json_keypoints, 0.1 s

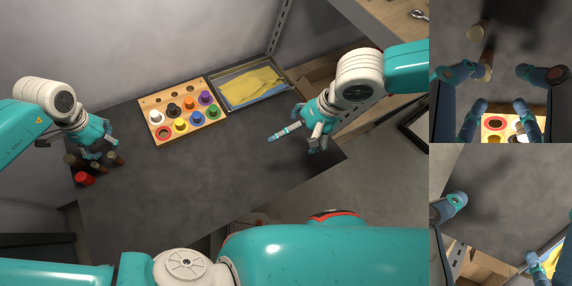R 370 1 171, 1 0 -100, 95 30 1, 92, tips 0 -53 123, 96 0 108, 0 52 123, -96 0 109. L 343 545 112, 1 -2 -100, 21 98 -1, 48, tips 0 31 123, 31 0 123, 0 -31 123, -31 0 123. Base. Camera 122 248 642, 41 -3 -91, 2 -100 4
{"right": {"points": [368.8, 0.6, 291.3, 316.2, -16.3, 171.0, 422.8, 17.8, 171.7], "thumb": [0.0, -53.0, 122.9], "index": [96.4, 0.0, 108.4], "middle": [0.0, 52.4, 123.4], "ring": [-95.7, 0.0, 109.1]}, "left": {"points": [341.5, 546.9, 232.5, 350.2, 578.3, 112.1, 335.7, 511.8, 112.9], "thumb": [0.0, 30.6, 123.0], "index": [30.6, 0.0, 122.9], "middle": [0.0, -30.9, 123.0], "ring": [-30.6, 0.0, 123.1]}, "base": [0.0, 0.0, 0.000]}

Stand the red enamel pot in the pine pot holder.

{"right": {"points": [368.8, 0.5, 291.3, 316.0, -16.5, 171.0, 423.0, 17.7, 171.7], "thumb": [0.0, -53.0, 123.3], "index": [96.1, 0.0, 108.6], "middle": [0.0, 52.7, 123.4], "ring": [-96.7, 0.0, 108.5]}, "left": {"points": [314.0, 569.5, 231.2, 321.9, 601.2, 110.8, 309.0, 534.1, 111.7], "thumb": [0.0, 30.6, 122.7], "index": [31.0, 0.0, 122.8], "middle": [0.0, -31.0, 123.0], "ring": [-30.7, 0.0, 122.3]}, "base": [0.3, 0.0, 0.000]}
